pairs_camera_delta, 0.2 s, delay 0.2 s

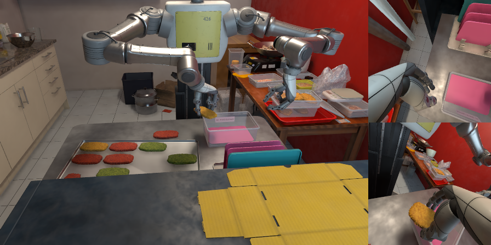R 88 -55 1105, 2 86 51, 76 -34 55, 56, tips 13 14 134, 26 86 136, 7 86 135, -11 46 62. L 351 -81 1071, -60 43 67, -59 -81 -1, 16, tips 16 -35 135, 26 -67 135, 7 -67 135, -11 -43 71. Base. Camera 614, -1 -87 -48

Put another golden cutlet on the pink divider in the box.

R: position x=+68 y=+8 z=-10 rotation rx=-0.3 ry=+16.1 rz=+8.8 grip=-15 thumb thumb_x=-1 thumb_y=+8 thumb_z=+0 index index_x=+0 index_y=-3 index_z=+0 middle middle_x=+0 middle_y=-4 middle_z=-1 ring ring_x=+0 ring_y=+0 ring_z=+0 | L: position x=+0 y=+0 z=+0 grip=+1 thumb thumb_x=+0 thumb_y=+0 thumb_z=+0 index index_x=+1 index_y=+0 index_z=+0 middle middle_x=+0 middle_y=+0 middle_z=+0 ring ring_x=+0 ring_y=+0 ring_z=+0 | base forward=+0 left=+0 turn_left=+0.0
